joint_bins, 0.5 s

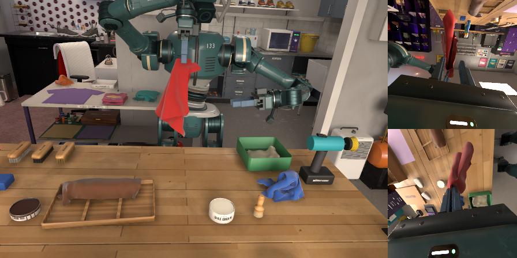R joints 122 22 -86 89 107 -100 -20, 452 -57 433, 24 -1 -97, -97 0 -24, 2. L joints 48 56 -46 99 143 -59 -82, 459 130 292, 2 -99 -14, 99 -1 15, 33. Torso joints 496. Base. Camera 1352 -60 604, -90 5 -43, 3 100 6

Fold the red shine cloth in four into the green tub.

128 128 128 128 128 128 128 0 150 118 130 140 111 144 123 69 128 128 128 128
